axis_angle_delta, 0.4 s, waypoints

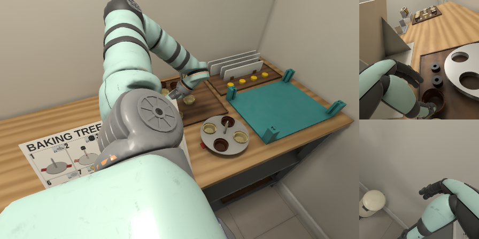R 402 -541 383, 0 0 -100, 100 0 0, 81, tips 13 -10 103, 18 89 104, 3 90 105. L 165 567 110, -15 37 -92, 92 39 0, 41, tips 13 -12 104, 17 -67 105, 3 -66 106. Base. Head 67 48. Camera 35 72 611, 24 61 -75, 92 -39 -3

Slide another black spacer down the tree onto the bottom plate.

right position: 0.0 0.0 0.0
left position: -8.1 1.7 -5.0; rotation: 0.17 0.13 0.98 25.9; gripper: 4.2; thumb: 0.0 0.0 0.0; index: 0.0 0.0 0.0; middle: 0.0 0.0 0.0
